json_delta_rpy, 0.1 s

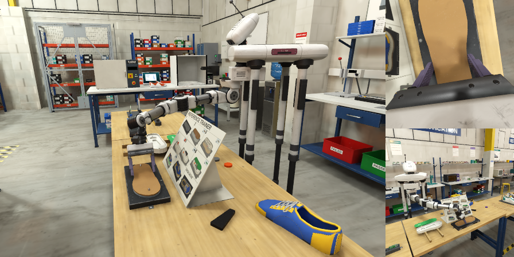R 661 620 41, -18 43 -89, 92 39 -1, 82. Base. Camera 382 1564 513, 6 -96 -28, -100 -6 -1

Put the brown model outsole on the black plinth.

{"arm": {"position": {"x": 0.0, "y": 0.0, "z": -0.7}, "grip": 0.87}}
